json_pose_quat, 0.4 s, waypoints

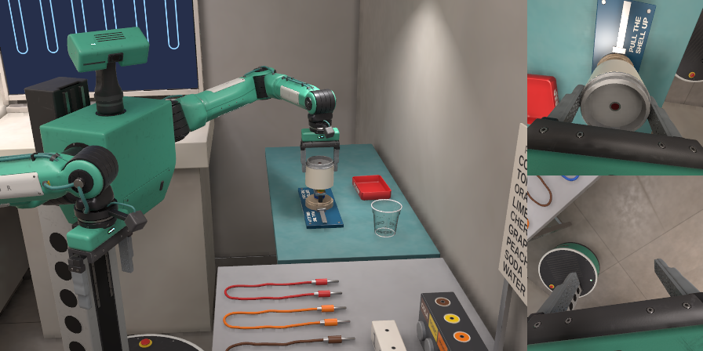R 424 -549 255, 0 0 -100, 0 -100 0, 110. L 525 368 139, 0 0 -100, -92 -40 0, 86. Base. Camera 1022 -1252 812, -36 85 -38, 92 38 -2
{"right": {"position": [0.424, -0.549, 0.255], "rotation": [0.000, -1.000, 0.001, 0.001], "gripper": 0.110}, "left": {"position": [0.525, 0.368, 0.139], "rotation": [0.001, -0.837, 0.547, 0.002], "gripper": 0.086}, "base": [0.000, 0.000, 0.000]}

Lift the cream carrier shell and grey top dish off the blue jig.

{"right": {"rotation": [0.000, -1.000, 0.001, 0.000]}, "left": {"position": [0.582, 0.382, 0.168], "rotation": [0.002, -0.837, 0.547, 0.002], "gripper": 0.076}}
